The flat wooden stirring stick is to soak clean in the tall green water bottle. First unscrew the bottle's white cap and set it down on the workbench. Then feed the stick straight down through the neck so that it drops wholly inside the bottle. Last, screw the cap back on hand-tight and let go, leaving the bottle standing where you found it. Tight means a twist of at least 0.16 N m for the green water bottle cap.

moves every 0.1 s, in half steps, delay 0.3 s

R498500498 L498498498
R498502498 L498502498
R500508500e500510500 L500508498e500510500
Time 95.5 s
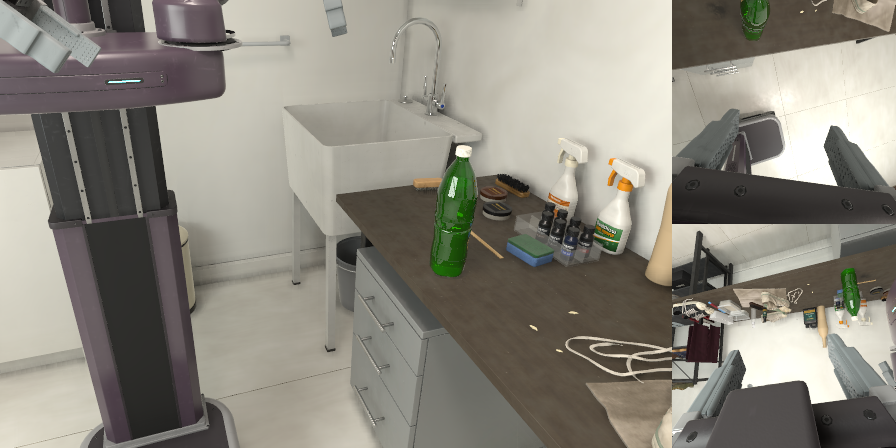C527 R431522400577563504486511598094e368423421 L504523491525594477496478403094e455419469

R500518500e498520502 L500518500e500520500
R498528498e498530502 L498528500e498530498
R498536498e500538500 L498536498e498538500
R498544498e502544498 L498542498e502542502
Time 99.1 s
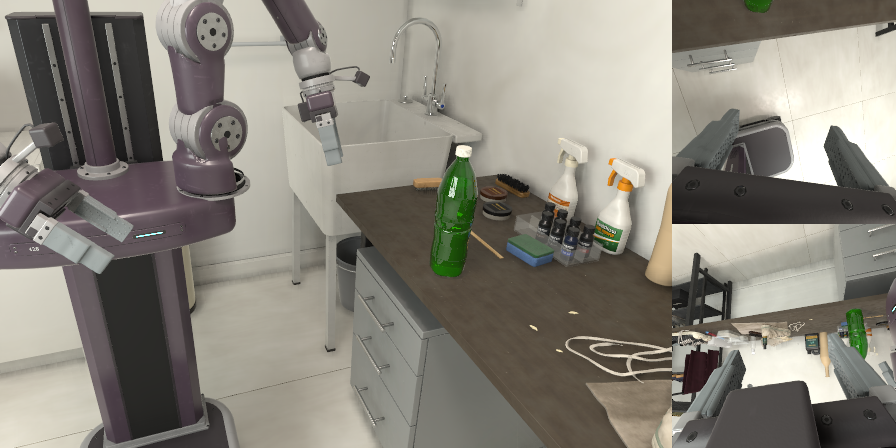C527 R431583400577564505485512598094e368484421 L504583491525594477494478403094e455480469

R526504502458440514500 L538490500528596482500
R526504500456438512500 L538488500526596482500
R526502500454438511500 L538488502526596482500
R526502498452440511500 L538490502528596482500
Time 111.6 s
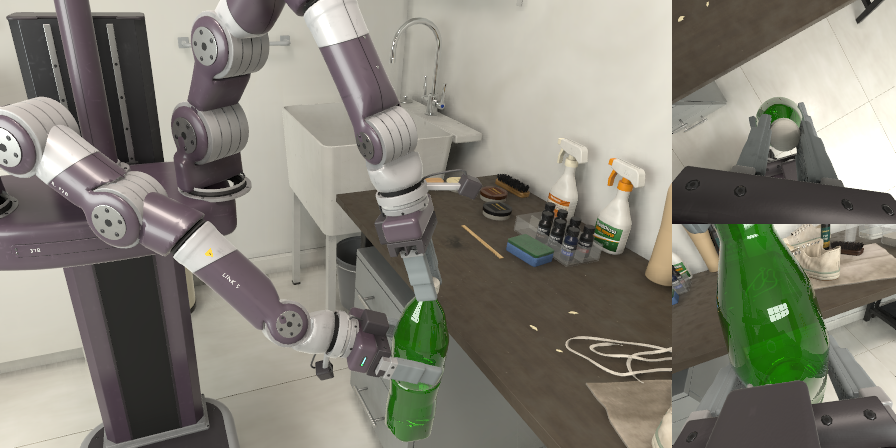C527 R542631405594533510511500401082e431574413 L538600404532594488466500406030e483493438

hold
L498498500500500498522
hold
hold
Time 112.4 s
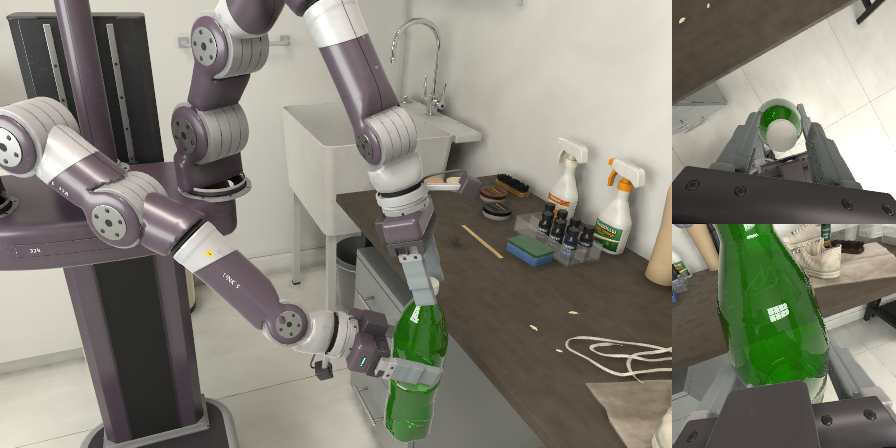C527 R541632406594533510511500401082e430574413 L539600404533594489466501406052e483493437

L494482500510500528500
L494480502510500528500
R496494502 L494478502510500528500
L494484502508500522500
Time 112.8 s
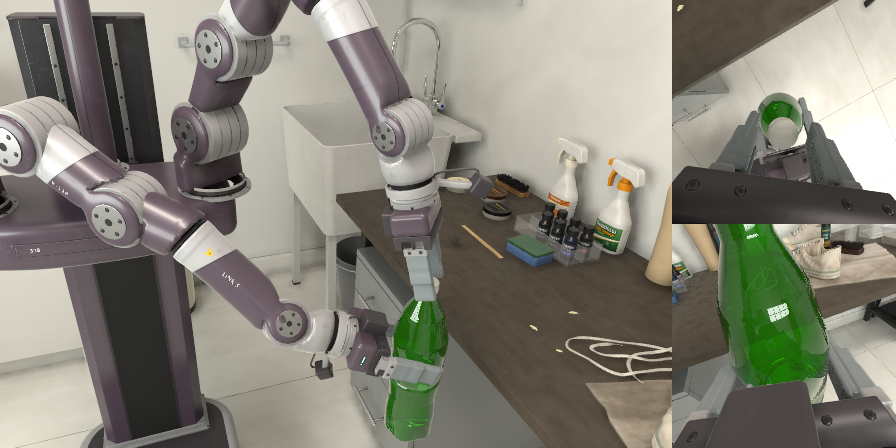C527 R541632406594533510511500401082e430574413 L538599404522597493466501406052e485493437

L496492502504500512500
hold
hold
hold
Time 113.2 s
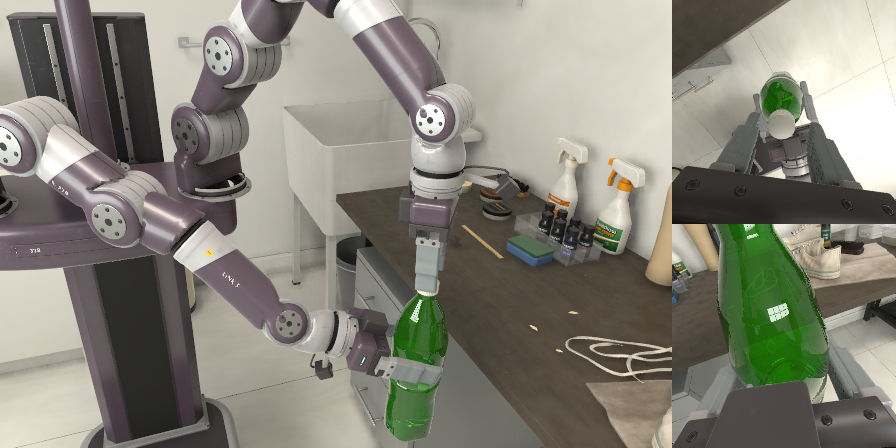C527 R541632406594533510511500401082e430574414 L538595404502600499466500406052e489496436

hold
L496504504500500500497
L496510506500500500493
L496516504
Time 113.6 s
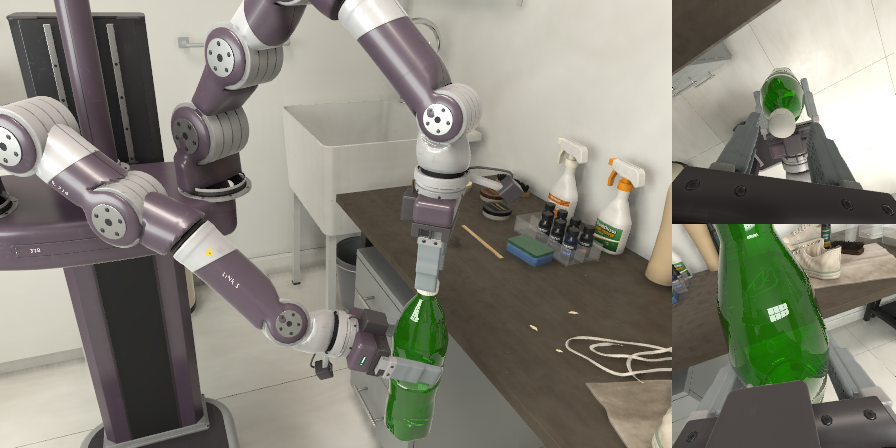C527 R541631406594533510511500401082e430574414 L538595404500600500466500406052e490496436

L496518502500500500497
L498512502
L498504502500500500460
L496500502500500500460
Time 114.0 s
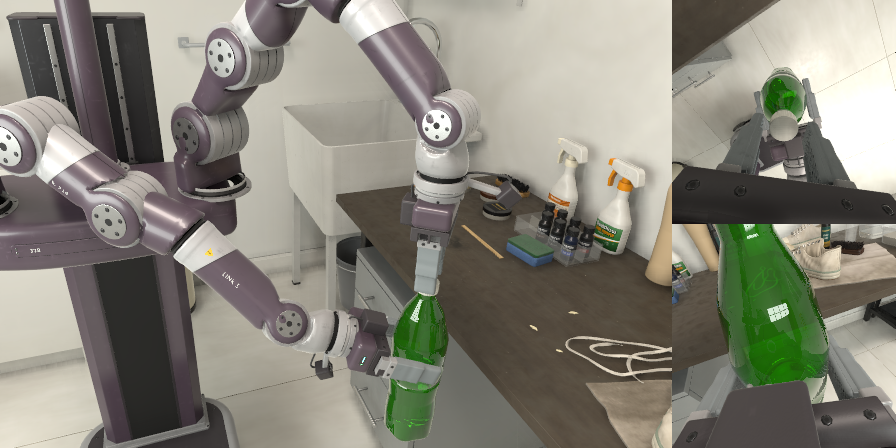C527 R541632406594533510511500401082e430574414 L538597405500600500466500406045e491497435

L496498502500500500490
L496498502500500500490
L496498502500496498490
L496498502500478500500
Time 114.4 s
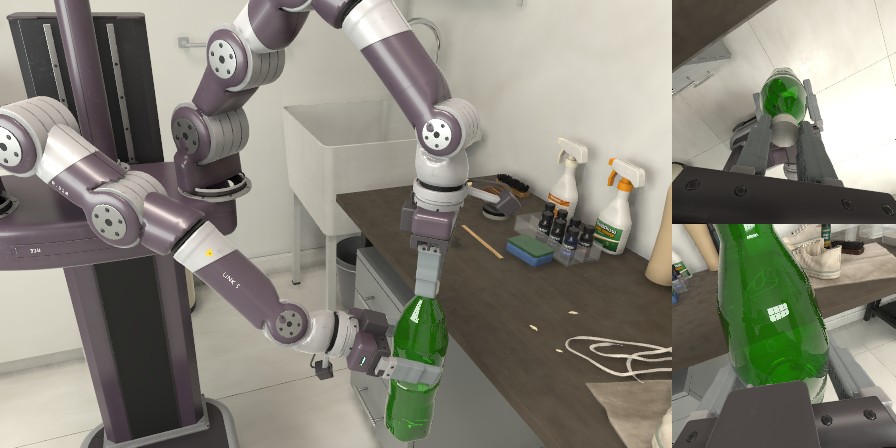C527 R541632406594533510511500401082e430574414 L538599405500600500466500406030e492498435

L498498500500452500500
L498498500500422500500
L498498502500400500500
L496498502500390500500
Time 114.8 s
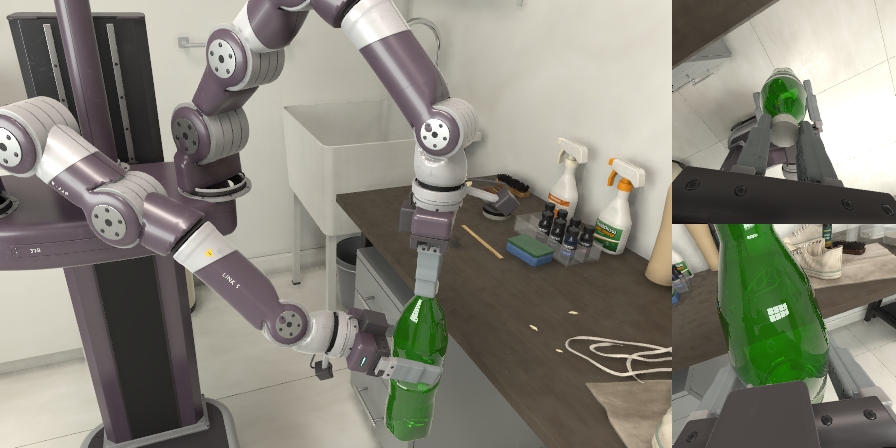C527 R541632406594533511512500401082e430574413 L537599405500600500472500404030e492498435

L496496502498390500500
L496496500498392500500
L496498500498392500500
L498498500498390500500
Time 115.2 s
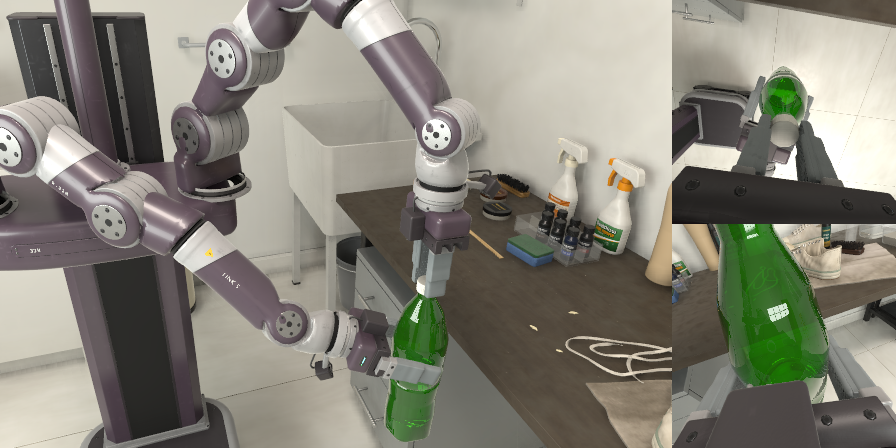C527 R541632406594533510511500401082e430574414 L538599405500600501540501408030e492498435

L498498500498390500500
L498498502498390500500
L498498500498390498500
L498496500498390498500
